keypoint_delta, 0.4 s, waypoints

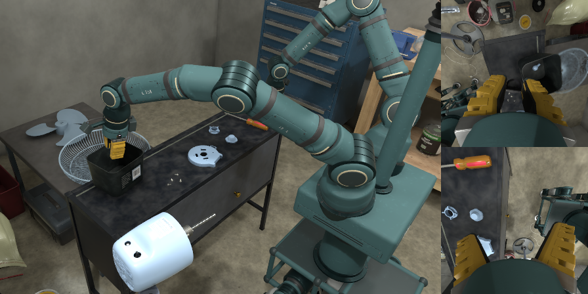R 245 730 1246, 3 100 6, 90 0 -44, 87. L -274 666 882, -17 98 6, -49 -14 86, 24. Camera 1614, 4 59 81, 100 -6 0

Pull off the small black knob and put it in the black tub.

R500500500 L460568638497497492476495520
